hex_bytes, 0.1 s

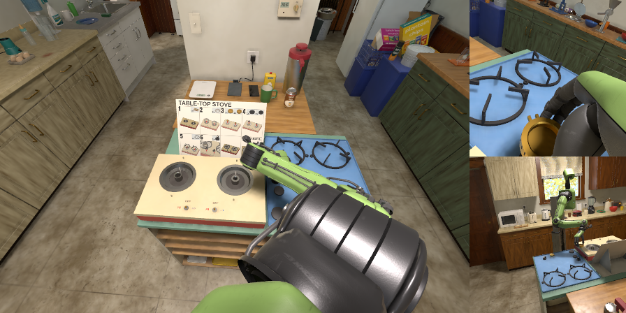R 160 629 487, 3 95 32, 97 -11 23, 47, tips 14 15 124, 24 76 126, 7 77 125, -11 43 56. Base. Head -45 50. Camera 1632, 0 77 64, 100 0 0

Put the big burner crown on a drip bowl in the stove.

80B7FF7F7800800800A94800800800800800800800800800800800800800800800800800
